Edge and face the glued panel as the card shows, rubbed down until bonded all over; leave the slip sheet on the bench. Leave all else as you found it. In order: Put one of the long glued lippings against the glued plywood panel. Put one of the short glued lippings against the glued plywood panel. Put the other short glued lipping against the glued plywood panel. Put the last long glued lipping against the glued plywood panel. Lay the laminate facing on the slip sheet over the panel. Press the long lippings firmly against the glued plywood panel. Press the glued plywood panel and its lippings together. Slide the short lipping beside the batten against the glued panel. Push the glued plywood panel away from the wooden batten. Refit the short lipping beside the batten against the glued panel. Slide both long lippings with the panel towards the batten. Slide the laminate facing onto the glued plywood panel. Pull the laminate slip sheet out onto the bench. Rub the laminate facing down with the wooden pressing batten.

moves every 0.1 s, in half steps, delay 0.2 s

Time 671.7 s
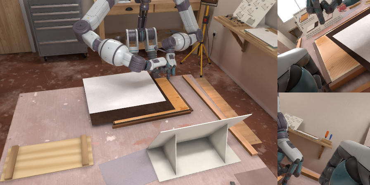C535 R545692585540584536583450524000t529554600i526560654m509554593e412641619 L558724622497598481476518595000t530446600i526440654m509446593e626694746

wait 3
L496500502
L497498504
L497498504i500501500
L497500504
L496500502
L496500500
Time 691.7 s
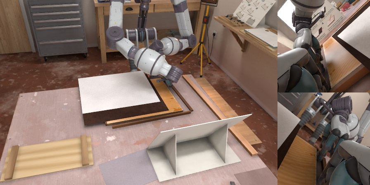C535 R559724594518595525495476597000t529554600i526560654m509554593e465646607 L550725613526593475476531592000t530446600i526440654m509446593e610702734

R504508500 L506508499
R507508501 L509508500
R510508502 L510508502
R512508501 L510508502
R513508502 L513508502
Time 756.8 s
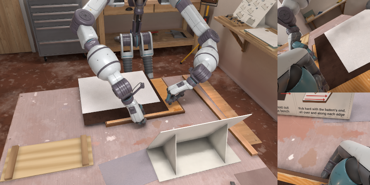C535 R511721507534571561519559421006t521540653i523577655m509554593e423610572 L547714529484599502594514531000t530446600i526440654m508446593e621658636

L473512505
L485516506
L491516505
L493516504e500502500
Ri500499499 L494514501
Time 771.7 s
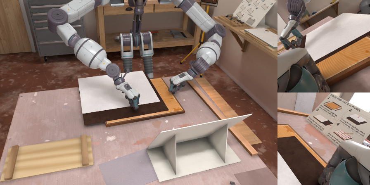C535 R499720525517598491565482426000t529555600i526560654m509555593e382616594 L561724571485599502594513531000t530445600i527445651m508446593e646661673

L519498490i500501500
L524498478i500501501
L527498461
L527498440i500501500
L527498420
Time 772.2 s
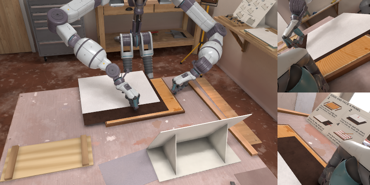C535 R499720525517598491565482426000t529555600i526560654m509555593e382616594 L566723568485599502594513531000t530445600i526439654m508446593e646660671

L530502403
L529502396e458490416
L529502396e456484413
L529500396e448482412
L522504409e448482419
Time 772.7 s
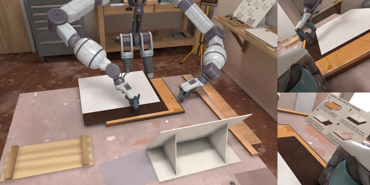C535 R499720524517598491565482426000t529555600i526560654m509555593e382616594 L574723544485599503594514531000t530445600i526440654m508446593e635658652

L512504428499500498500e457484437
L503506451
L496506468
L494504476
L492506484
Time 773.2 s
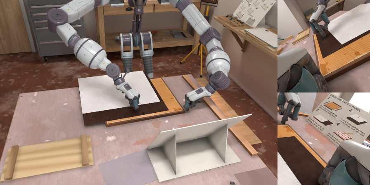C535 R499720524517598491565482426000t529555600i526559654m509555593e382616594 L578723525484599503594514531000t530445600i526440654m508446593e624655636

L494504489
L494502494
L494502497
hold
L496502497
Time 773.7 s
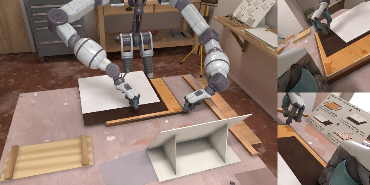C535 R499720524517598491565482426000t529555600i526559654m509555593e382616594 L576724522485599502594513531000t530445600i526440654m508446593e622655634

L494502497i500502499
L494502497
L494502497i500501500
L494504497
Ri499504501
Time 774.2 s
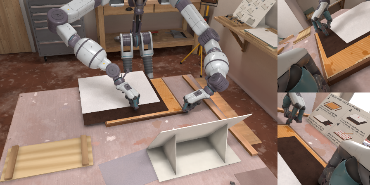C535 R499720524517598491565482426000t529555600i526559654m509555593e382616594 L575724522485599502594513531000t530445600i527445652m508446593e621655633

L495502498i499495502
Li499494502
Li499493502
Li499492502
hold
hold
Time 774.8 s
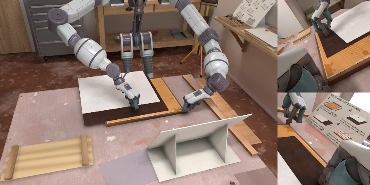C535 R499720524517598491565482426000t529554600i526559653m509555593e382616594 L575724522485599502594513531000t530447600i526443653m508446593e621655633

R500514500 L496500497
R498510501 L499500498
R498504501 L504500498i498492502
R500498500i499504501 L509500500i498492502
R500488500 L512498498i498492502
R501476502i500501500 L513498495
R502464504500498500500i500499500 L514500488i500499500
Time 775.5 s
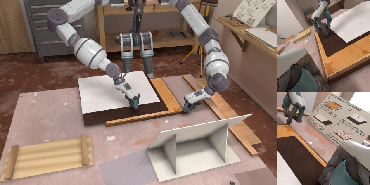C535 R498718525517598492565483426000t529554600i526561654m509555593e381615594 L577724522485599502594513531000t530446600i525438654m508446593e622655634

R506460511498496501500 L511500483i500501500
R513466529496490502500 L502500478502500499500
R526476552495480503500e496480500 L493502479504502498500
R536488576494472506500e500482496 L478502480504502498500i500501500
R544496592492468506500i500499500e504490495 L467502486504502498500
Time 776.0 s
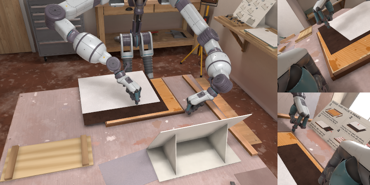C535 R502709533516598489573481434000t529555600i526560654m509555593e379610594 L578723516485599504595513530000t530446600i526440654m508446593e617652628

R549502601492466506500e508496494 L460506492505504497500
R549500601492464506500 L460498489505504497500
R547502602492464506500 L459504490506502499500
R546502600492464506500 L461508491504502500500
R548500599492464506500 L471502493502502499500
